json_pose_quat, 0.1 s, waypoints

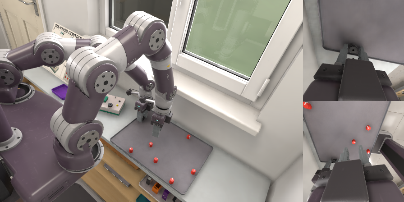R 402 -244 860, 1 0 -100, -95 -30 -1, 32. L 504 -87 763, 0 0 -100, -100 -8 0, 36. Base. Camera -137 -519 1507, 66 41 -63, 60 -79 13
{"right": {"position": [0.402, -0.244, 0.860], "rotation": [0.001, -0.808, 0.590, -0.003], "gripper": 0.032}, "left": {"position": [0.504, -0.087, 0.763], "rotation": [0.000, 0.735, -0.678, -0.001], "gripper": 0.036}, "base": [0.000, 0.000, 0.000]}

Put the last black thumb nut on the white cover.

{"right": {"position": [0.403, -0.244, 0.860], "rotation": [0.003, -0.804, 0.595, -0.001]}, "left": {"position": [0.505, -0.087, 0.764], "rotation": [-0.001, 0.738, -0.675, -0.001], "gripper": 0.000}}
